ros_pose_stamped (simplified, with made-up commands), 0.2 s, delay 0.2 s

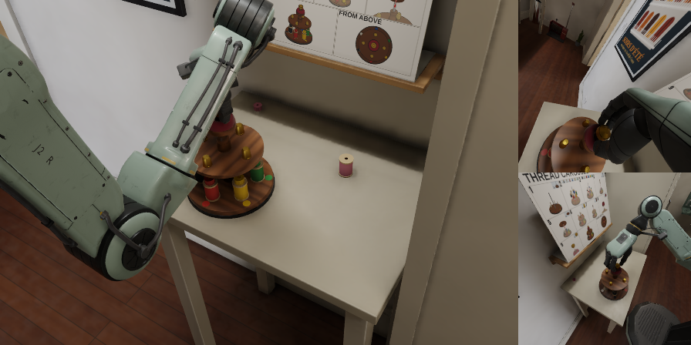R 476 202 208, 1 0 -100, 25 97 0, 30, tips 19 31 149, 31 81 150, 8 81 150, -13 49 79. Camera 41 -454 800, 44 56 -70, 73 -67 -8
pose: {position: {x: 0.4763, y: 0.2016, z: 0.2081}, orientation: {x: 0.128, y: 0.992, z: 0.001, w: 0.005}}
gripper: {position: 0.0304}
thumb: {thumb_x: 0.0191, thumb_y: 0.0314, thumb_z: 0.1486}
index: {index_x: 0.0306, index_y: 0.0810, index_z: 0.1500}
middle: {middle_x: 0.0084, middle_y: 0.0808, middle_z: 0.1499}
ring: {ring_x: -0.0135, ring_y: 0.0487, ring_z: 0.0793}

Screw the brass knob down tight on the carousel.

pose: {position: {x: 0.4769, y: 0.2011, z: 0.2089}, orientation: {x: 0.001, y: 1.000, z: -0.001, w: 0.001}}
gripper: {position: 0.0218}
thumb: {thumb_x: 0.0193, thumb_y: 0.0374, thumb_z: 0.1477}
index: {index_x: 0.0307, index_y: 0.0768, index_z: 0.1491}
middle: {middle_x: 0.0084, middle_y: 0.0767, middle_z: 0.1491}
ring: {ring_x: -0.0135, ring_y: 0.0491, ring_z: 0.0788}
